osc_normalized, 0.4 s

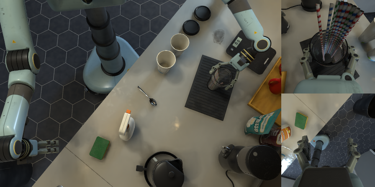R 630 -241 239, 0 0 -100, 0 -100 0, 104. L 422 526 119, 45 -71 -55, -84 -54 1, 85. Camera 674 133 1120, -23 3 -97, 13 99 0

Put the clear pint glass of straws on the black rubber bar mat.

[0.000, 0.000, 0.000, 0.000, 0.000, 0.000, -1.00, -0.007, 0.001, -0.038, 0.000, 0.000, 0.000, -0.44]
